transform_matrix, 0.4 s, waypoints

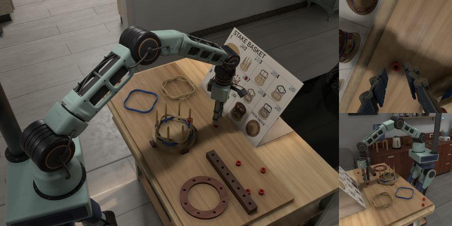R 625 217 903, -1 1 -100, -61 -79 0, 34. Base. Camera 164 -657 1874, 21 68 -70, 96 -29 0
matrix: 0.794 -0.608 -0.010 0.625 -0.608 -0.794 0.012 0.217 -0.015 -0.004 -1.000 0.903; gripper: 0.034
base: 0.000 0.000 0.000

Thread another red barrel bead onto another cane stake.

matrix: 0.794 -0.608 -0.008 0.624 -0.608 -0.794 0.012 0.217 -0.014 -0.004 -1.000 0.873
